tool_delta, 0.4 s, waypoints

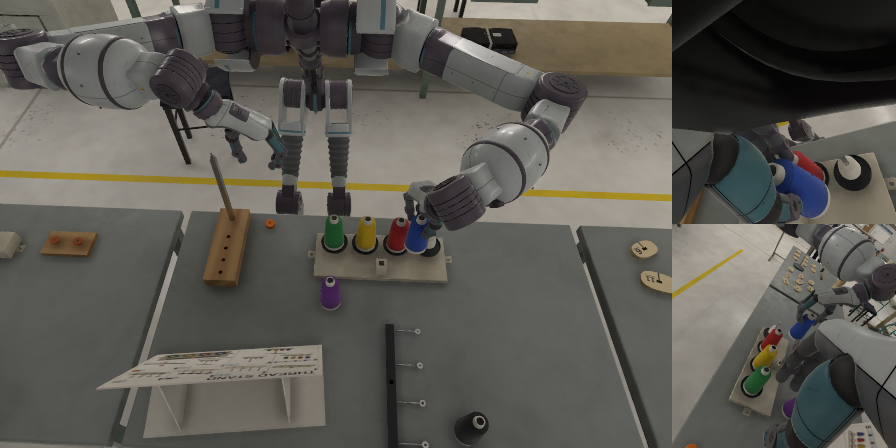R -181 726 708, 0 100 1, 99 0 -14, 54, tips 21 21 154, 34 95 155, 9 95 154. L 211 844 607, 0 100 -2, 30 -2 -95, 39, tips 22 -28 153, 34 -87 154, 9 -88 155. Base. Camera 1850, 0 81 58, 100 0 0

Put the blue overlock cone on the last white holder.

R500500500500500500499t500500500 L575452505501500500485t501487498i499504499m500507498 B500500500
